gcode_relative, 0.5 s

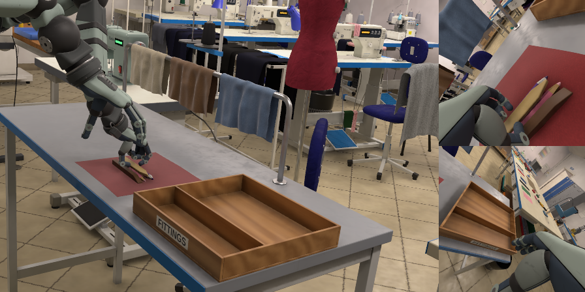R 471 -324 1043, 0 0 -100, 100 0 0, 81, tips 13 -10 103, 18 89 104, 3 90 105, -11 90 102. L 482 91 833, -1 0 -100, -84 -54 1, 14, tips 14 -21 91, 14 -58 92, 6 -37 62, -8 -34 55. Base. Camera 584 -1333 1354, 8 95 -30, 99 -5 9

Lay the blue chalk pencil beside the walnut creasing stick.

T2 G91 G1 X-6.9 Y25.2 Z31.0
